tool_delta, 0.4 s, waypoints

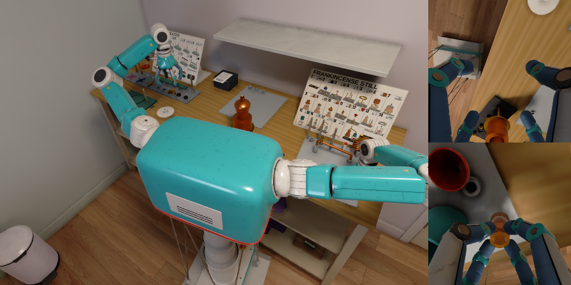R 488 881 614, 0 100 0, -17 0 -99, 19, tips 0 -16 124, 16 0 124, 0 17 124, -17 0 124. L -250 621 1062, 0 100 0, -51 0 86, 80, tips 0 47 123, 47 0 123, 0 -46 123, -47 0 123. Base. Camera 1798, -5 70 71, 100 8 0

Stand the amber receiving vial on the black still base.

R500500489500500500483t500509495i486500492m500486493r514500493 L500500500500500500501t500500500i500500500m500500500r500500500 B500500500
